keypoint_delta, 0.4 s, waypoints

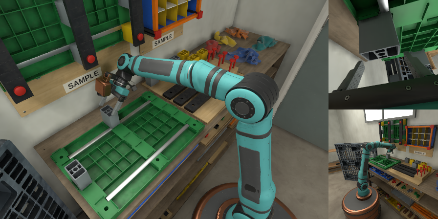R -258 658 683, -46 73 -50, 74 0 -68, 86. Camera 788, 0 70 72, 100 -1 0

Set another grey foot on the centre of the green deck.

R623489577496500574431499526
